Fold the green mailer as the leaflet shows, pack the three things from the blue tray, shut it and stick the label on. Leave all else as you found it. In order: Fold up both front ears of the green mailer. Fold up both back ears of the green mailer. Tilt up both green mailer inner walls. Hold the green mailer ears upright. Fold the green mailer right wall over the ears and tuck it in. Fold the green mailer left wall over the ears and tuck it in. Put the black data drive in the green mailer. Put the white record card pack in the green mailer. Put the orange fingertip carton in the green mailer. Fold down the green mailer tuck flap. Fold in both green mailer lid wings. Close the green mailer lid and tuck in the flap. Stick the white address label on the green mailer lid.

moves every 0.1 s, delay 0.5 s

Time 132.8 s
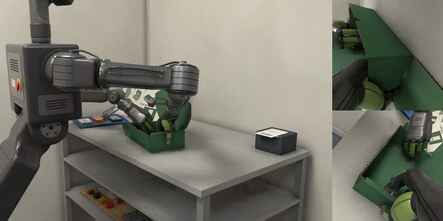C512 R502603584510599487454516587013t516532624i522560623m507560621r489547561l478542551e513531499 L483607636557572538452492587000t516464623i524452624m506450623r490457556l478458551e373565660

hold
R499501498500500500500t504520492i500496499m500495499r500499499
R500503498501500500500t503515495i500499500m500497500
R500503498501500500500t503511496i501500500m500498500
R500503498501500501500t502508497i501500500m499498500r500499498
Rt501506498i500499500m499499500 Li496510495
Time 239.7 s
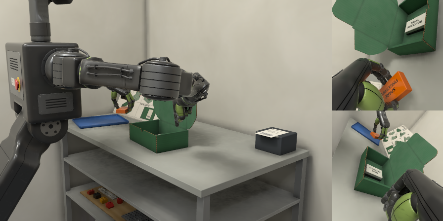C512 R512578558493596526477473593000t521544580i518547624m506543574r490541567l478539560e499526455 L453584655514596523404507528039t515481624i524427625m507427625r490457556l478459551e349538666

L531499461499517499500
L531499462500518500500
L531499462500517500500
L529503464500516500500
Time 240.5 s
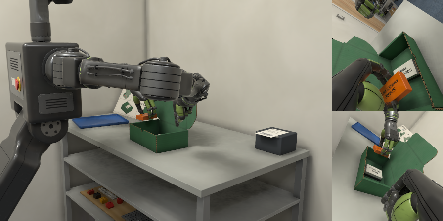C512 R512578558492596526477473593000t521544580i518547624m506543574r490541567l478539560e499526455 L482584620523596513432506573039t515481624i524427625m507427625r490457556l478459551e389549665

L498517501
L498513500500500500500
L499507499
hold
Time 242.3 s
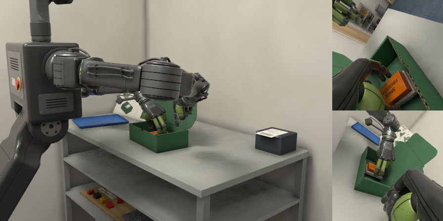C512 R512578558492596526477472593000t521544580i518547624m506543574r490541567l478539560e499526455 L492600608526596509447506584059t515491624i524417625m506417625r490458559l478459554e401558657

Lr500500502l501500501
Lr500501501
Lr500501501
Ll500501501
L498499501
L498499502
hold
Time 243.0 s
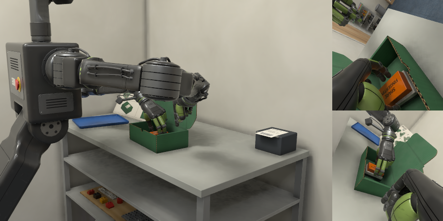C512 R512578558492596526477472593000t521544580i518547624m506543574r490541567l478539560e499526455 L492600608526596509447506584058t515490624i524417625m506417625r490459566l479460559e401558657

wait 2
L498479500
L498459500e505480507
L496455501499497500500e504478508
L494462502497494501500t500499500i500501500e500483507
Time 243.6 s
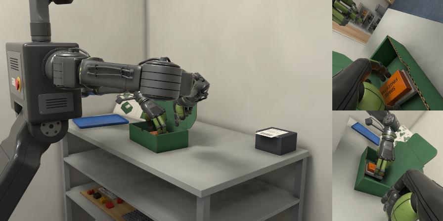C512 R512578558492596526477472593000t521544580i518547624m506543574r490541567l478539560e499526455 L492600608526596509447506584058t515490624i524417625m506417625r490460566l479461560e400558657

L491470505496490502500t500493500i500503500m500503500r500500499l500500499
L488476506495486502500t500496500i500504500m500504500r500500501l501500500
L487480507494484502500t500490499i500505500m500505499r500500499l500499499
L487481507493484502500t500499500m500503500r500500501l500499500
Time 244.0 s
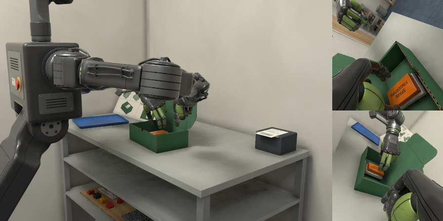C512 R512578558492596526477472593000t521544580i518547624m506543574r490541567l478539560e499526455 L492589608526596509446506584058t515490624i524417625m506417625r490460566l479461560e401554659

L487481508493484502500t500493500i500504500m500503500r500500499
L486481508494484503500t500501500i500502500r500500501l500500501
L486481507494484503500t500494500i500503500m500503500r500500499l501500500
L486481507494484502500t500501500r500500501
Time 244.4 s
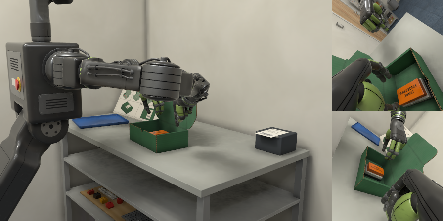C512 R512578558492596526477472593000t521544580i518547624m506543574r490541567l478539560e499526455 L488578610522597507432510573050t515485624i523420625m506420625r490460566l479461560e399548662

L486482508494484502500t500495500i500503500m500502500r500500499
L487483507494485502500t500502500i500501500r500500501
L492489504496490502500
Li500499500
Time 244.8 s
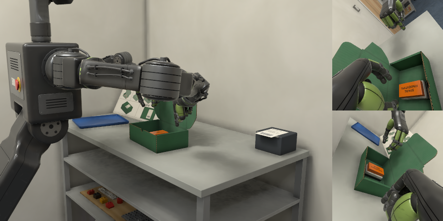C512 R512578558492596526477472593000t521544580i518547624m506543574r490541567l478539560e499526455 L482570614517599502416513553042t515481624i523424625m506423625r490460566l478461560e393545665

hold
hold
Ri499501500
Rt500501505i499508502m500500504 L498499500
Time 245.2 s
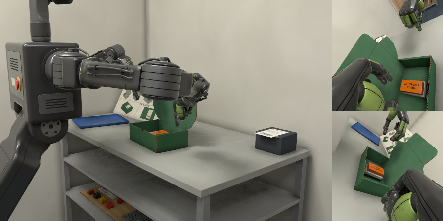C512 R512578558492596526477472593000t521544580i518547624m506543574r490541567l478539560e499526455 L477562616514599496406514531038t515479624i523426625m506426625r490460566l479460559e388542667

Rt498492529i498528505m499502520
Rt495468543i500546503m499523542
Rt495450536i503549499m500555545l501500500
Rt496452515i506532496m501552529
Rt499474501i504513497m501534508
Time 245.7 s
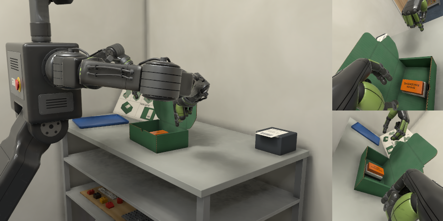C512 R512578558492596526477473593000t521544580i518547624m506543574r490541567l478539560e499526455 L477562616513599496406514530040t515481624i523426625m506426625r490460567l479460559e388542667

Rt499488497i504508497m501517499
hold
hold
Rt500499500m500502500 B494504498
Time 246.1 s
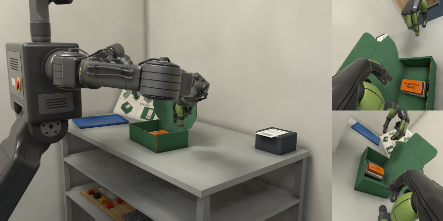C512 R512578558492596526477473593044t517517623i517588628m505565617r490541567l478539560e499526455 L477562616513599496406514530040t515481624i523426625m506426625r490460567l479460559e388542667

B483510494
B473515490
B473515490
B483510494
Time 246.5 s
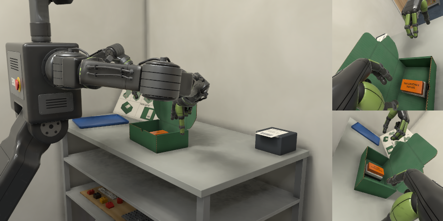C512 R512578558492596526477473593096t515489623i523600626m506604625r490541567l478539560e499526455 L477562617513599496406514530040t515481624i523426625m506426625r490460567l479460559e388542667

hold
R510505502500500501500
R509504501
hold
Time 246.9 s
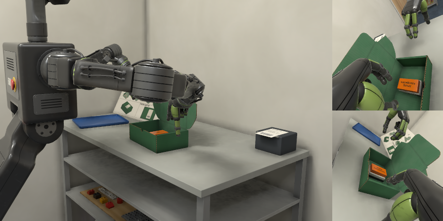C512 R506579556492596526478473594096t515487623i523601626m506606625r490541567l478539560e490526452 L472563615513599496406513532040t515481624i523426625m506426625r490460567l479460559e382542667

hold
hold
hold
hold
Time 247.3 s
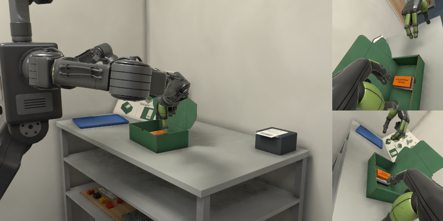C512 R500578554494596527479473594096t515488623i523601626m506606625r490541567l478539560e484526452 L466562614513599496406514533040t515481624i523426625m506426625r490460567l479460559e379542666

hold
R501499501500501501500t500503501i501502499m500498500 L501497501500499500500
R505495504501506505500t500505502i501501500r500500499 L505483508500492500500
R510492507501511509500t500511503i500498501m500495501r500500498l501500499 L510468516500485500500
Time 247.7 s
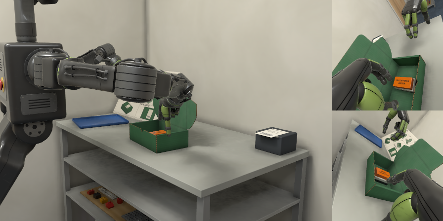C512 R500578554494596527479472594096t515488623i523601626m506606625r490541567l478539560e484526451 L466562613513599496406514533040t515481624i523426625m506426625r490460567l479460559e379542667

R513492509501513511500t500504501i500501499m500498500r500499500l501500500 L514462519500482500500t500493499i500503500m500503500r500500499
R514491510502513511500t500512503i500496501m500493501r500500498l500500498 L515463520499481499500t500498500
R514491510502513511500t500500499i500499499m500496500r500500501l500500501 L515466520498482499500t501490498i500505499m500504499r500500498l500500499
R514492509502513511500t500500499i500497500m500496500 L515469519497483499500t500499500i500503500m500503500r500499500l500501500
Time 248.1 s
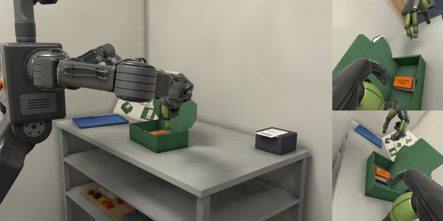C512 R501578554493596527480472594096t515488623i523601626m506606625r490541567l478539560e484526451 L467562614513599496406514532040t515481624i523426625m506426625r490460567l479460559e379542666

R513491510502513511500i500499499m500496499 L515473519495484498500t500493499i500503499m500503499r500500499
R513491510502513511500t500501499i500497499 L514478519492485498500t499502501i500500501m500501501r500500501l500500501
R513492510501514511500t500503500i500497500m500495500 L515484519490486497500t500493499i500503499m500503499r500500499l500500499
R513492509501514511500t500509500i500496500m500495500 L515488519489487496500t500503501i500498501m500499501r500500501l500500501
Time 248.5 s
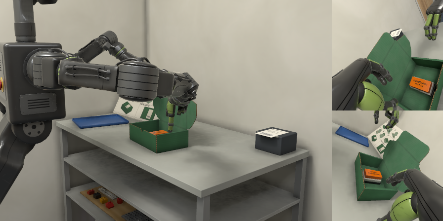C512 R506575558484594531501469595088t515497626i523599626m506601626r490540565l479539559e486526454 L473548622514599499401514507034t515477624i523428625m506428625r490460566l479460559e385534666

R513492509502513510500t500504500i500495500m500495500 L515490518488488496500t500503501i500499501m500499501
R513491509502513511500t500508500i500490500m500495500e505493508 L515492517487488495500i500499501l500500501e502502499
R513492509501513511500t500503500i500496500m500495500 L514496515488489496500
R513491510501513511500t500508500i500495500m500495500 L514500512490490496500
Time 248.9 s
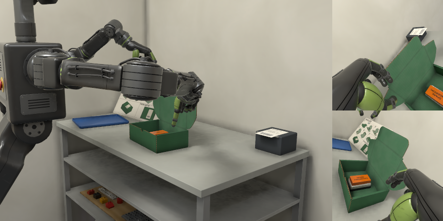C512 R513571563474589538526469591082t515498625i523596626m506595625r490540566l479539560e488526456 L480536630516599494403515482026t515472623i523431625m506431624r490460565l479461559e391529665

R512492510502514511500t500503500i500496500m500495500 L514506506492492497500
R512492509502514511500t500508500i500495500m500495500 L513511501494494498500
R512492509502513510500t500503500i500495500m500495500 L512517495497497498500
R513491509501513511500t500508500i500495500m500495500 L511523491499498499500
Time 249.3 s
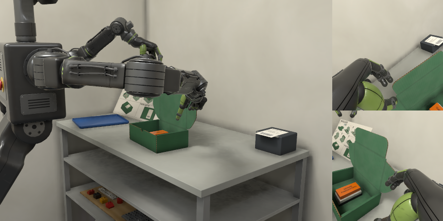C512 R519568567468583545549474583069t515505625i523589625m506589625r490540566l479539560e490524459 L488532637524595480409515461029t515475624i523430626m506430626r490460566l479461560e393529664

R513491509501513511500t500503500i500495500m500495500 L511525488
R512492509502513511500t500508500i500495500m500495500 L510525489
R512492510502513511500t500504500i500495500m500495500 L505515493
R511492509501513510500t500504500i500495500m500495500e503480515 L500504498
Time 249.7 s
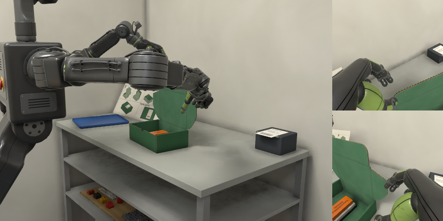C512 R525565572464576554569482571056t515512625i523583626m506583625r490540566l479539560e491521462 L495534640530591471415512448029t515475624i523431626m506430626r490460566l479461560e395532662

R506494506500508506500t500503500i500495500m500495500e502486511 L498499500
Rt500509498i500496499m500497499r500500499l500500499e501495505
Rt500501500i500499500m501500500r500499500
Rm500499500r500499500
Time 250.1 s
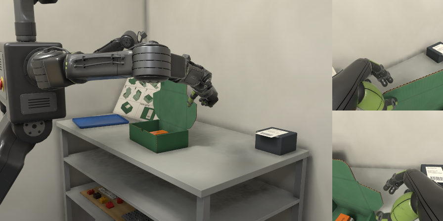C512 R531562576463569563583494555043t515518625i523577626m506577625r490540566l479539560e493516467 L501545636532590471416512447029t515475624i523431626m506430626r490460566l479461560e398537660

Rm500500501r499500500
R498499500l500500501
R497499500r500501500
R496498500
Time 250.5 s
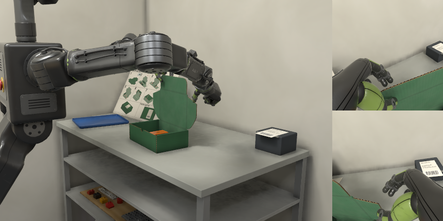C512 R535560579465564568590502545031t515524624i523570625m506571625r490540566l479539560e494511471 L501546635532590471416512447029t515475624i523431626m506430626r490460566l479461560e398538660

R497498500
hold
hold
Lt500494500i500506500m500506500
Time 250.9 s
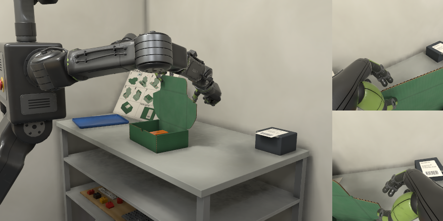C512 R535560579465565568589502545032t515523625i523571626m506571626r490540566l478539559e494511471 L501547635532590471416512447029t515475624i523431626m506430626r490460566l479461560e398538660

hold
Li500506500m500506500
Lt500495500i500506500m500506500
Lt500496500i500506500m500506500
Lt500496500i500506500m500506500
Lt500495500i500507500m500506500
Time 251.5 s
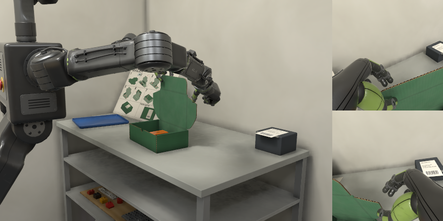C512 R534560579465565568589502545032t515523625i523571626m506571626r490541566l478539560e494510471 L501547635532590471416512447027t515474625i523432626m506432626r490460566l479461560e398538660

Lt500495500i500507500m500506500
Lt500495499i500506499m500506499
Lt500496500
L496500498502500496500t501487496i498508497m499505497r500500499l500500499
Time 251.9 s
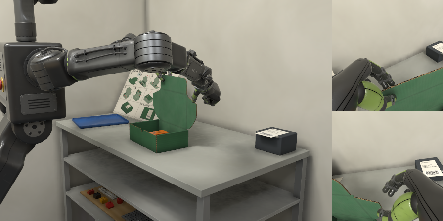C512 R534560579465565568589502545032t515523625i523571626m506571626r490541566l478539560e494510471 L501547635532590471416512447012t515467625i524440626m506440626r490460566l479461560e398538660

L490501495506500490500t503475489i496513494m499510494r500500497l501500497
L486502493509500486500t504467483i495518492m499514491
L485503492510500485500i495518491r500500497l501499497e478515506
L485505492510500485500i495520491m499515491r500500497l501500497e479516504
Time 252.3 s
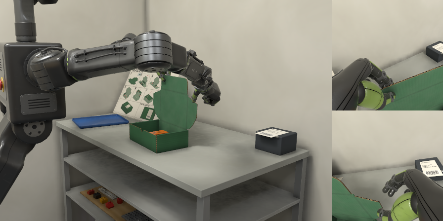C512 R534560579465565568589502545032t515523625i523571626m506571626r490541566l478539560e494510471 L501547635532590471416512447001t515463625i524447626m506447626r490460566l479461560e398538660

R499499501 L486507493509500485500r500500497l501500498e479519502
L487509493509500485500i493520491r500500497l500500498
L488511493510500486500
L489514493510500486500t502470485i493521490r500500497l500500498
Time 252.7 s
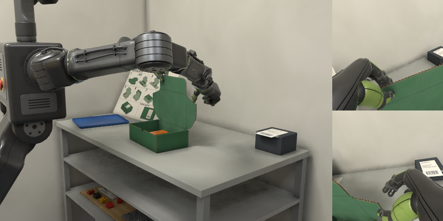C512 R534560579465565568589502545032t515523625i523571626m506571626r490541566l478539560e494510470 L499547633543587478419527448000t515460624i523447626m506449625r490460564l479461558e393542662

L490516494510500486500
L491519495510500486500r500499498l500499498
L492522496510500486500t503470484i495520490
L493524497509500486500
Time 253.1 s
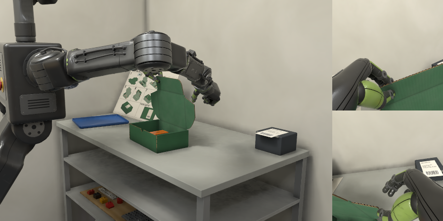C512 R534559579465565568589502545032t515523625i523571626m506571626r490541566l478539560e494510471 L493547630563577489428552454000t517460624i526447626m506449625r490460560l479461555e383550663

L495526497509500487500i495521491r499499499l500499499
L496526498509499487500e482534476
L497525498509499486500e483534472
L497524499509500486500i496519491r500498499l500499500
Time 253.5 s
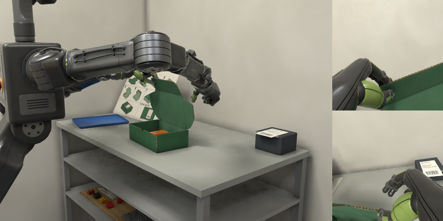C512 R534559579465565568589502545032t515523625i523571626m506571626r490541566l478539560e494511471 L489549627579561500443573463000t517459623i523446627m506448625r491460558l479460553e375561660

L497525500509500487500e488528471
L498524500507500491500
L500519501503501497500
hold
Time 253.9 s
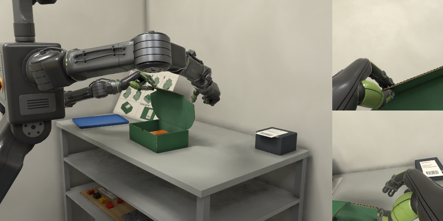C512 R534559579465565568589502545032t515523625i523571626m506571626r490541566l478539560e494511471 L486555625591541507461589475000t516459624i523447626m506446625r490459557l478459551e367575652

hold
hold
L503509502497500506500t503478490i498515494m499515493
L503507503496500508500t501493498i500504499m500505499
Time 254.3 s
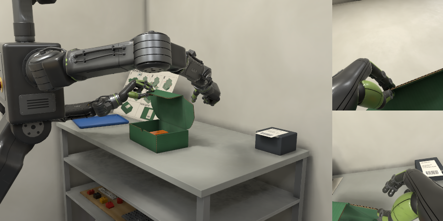C512 R534559578465564568589502545032t515523625i523571626m506571626r490541566l478539560e494511471 L485560625597519512482598488000t515459623i523447626m506444626r490457556l478458551e362586641

L503506503495501509500t500501500i499499500m500499500
L503504502495501508500i499500500
L503500501496500507500t500503500i498499500m499500499
L502498501496500507500t500501500i499502499m500502499
